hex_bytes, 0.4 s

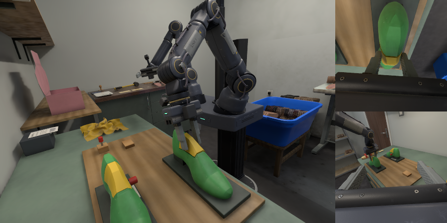R -121 70 930, -4 7 -100, -99 10 5, 110. L 48 246 424, 17 95 -28, 85 0 53, 40. Base. Camera 356, -3 31 95, 100 9 0

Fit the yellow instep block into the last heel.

8007FF7FA80080080000080A7F4828800800800BF9800800800
